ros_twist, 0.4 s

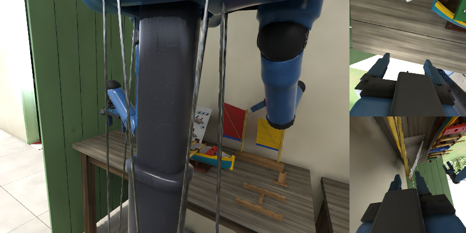R 641 -99 314, 0 79 -61, -100 0 0, 40. L 204 503 173, 24 12 -96, 2 -99 -11, 94. Base. Camera -526 -271 529, 83 48 -26, 52 -85 7

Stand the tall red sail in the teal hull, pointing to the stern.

right_twist: {linear: {x: 0.004, y: -0.024, z: -0.023}, angular: {x: 0.05, y: -0.01, z: 0.01}}
right_gripper: {position: 0.040}
left_twist: {linear: {x: 0.000, y: 0.000, z: 0.000}, angular: {x: 0.00, y: 0.00, z: 0.00}}
left_gripper: {position: 0.094}
cmd_vel: {linear: {x: 0.000, y: 0.000}, angular: {z: 0.000}}
